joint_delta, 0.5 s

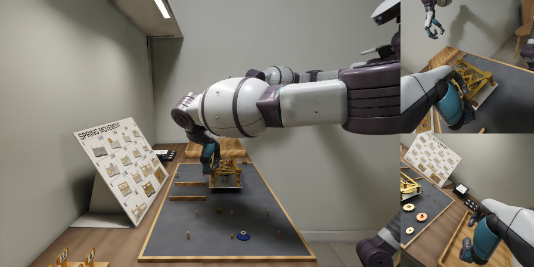R joints 142 88 -111 118 -105 59 -151, 639 -470 210, 0 0 -100, 100 9 0, 18, tips 24 31 133, 26 85 135, 9 54 93. L joints 109 31 -87 74 118 -72 -72, 786 43 87, 0 0 -100, 32 95 0, 7, tips 28 -39 132, 30 -77 135, 9 -56 78. Torso joints 428. Base. Camera 794 851 357, 3 -99 -16, -100 -2 -3

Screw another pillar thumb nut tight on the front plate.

R501500501502500501501501t500500500i499501500m500500500 L504482496472516450424493t500482492i501519489m500500500 B500500500
